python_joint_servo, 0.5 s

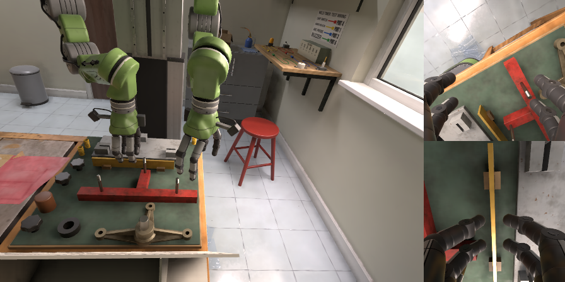R joints -37 -29 49 86 130 134 -12, 335 -6 62, 1 0 -100, -100 0 -1, 22, tips 18 -19 146, 18 19 146, -18 19 146, -18 -19 146. L joints 0 -19 45 92 105 165 -107, 419 195 122, 0 0 -100, 85 -53 0, 100, tips 18 58 147, 18 -58 147, -18 -58 147, -18 58 147. Torso joints 719. Base. Camera 872 153 487, -82 13 -55, 7 99 12
right.servo_j([-0.651, -0.498, 0.851, 1.503, 2.269, 2.336, -0.211])
right.gripper.move(0.022)
right.move_thumb(0.018, -0.019, 0.146)
right.move_index(0.018, 0.019, 0.146)
right.move_middle(-0.018, 0.019, 0.146)
right.move_ring(-0.018, -0.019, 0.146)
left.servo_j([-0.005, -0.325, 0.777, 1.612, 1.831, 2.881, -1.861])
left.gripper.move(0.100)
left.move_thumb(0.018, 0.058, 0.147)
left.move_index(0.018, -0.058, 0.147)
left.move_middle(-0.018, -0.058, 0.147)
left.move_ring(-0.018, 0.058, 0.147)
torso.move(0.719)
base.move(0.000, 0.000, 0.000)

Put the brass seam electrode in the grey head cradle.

right.servo_j([-0.652, -0.461, 0.785, 1.486, 2.321, 2.258, -0.160])
left.servo_j([-0.005, -0.325, 0.776, 1.613, 1.831, 2.880, -1.860])
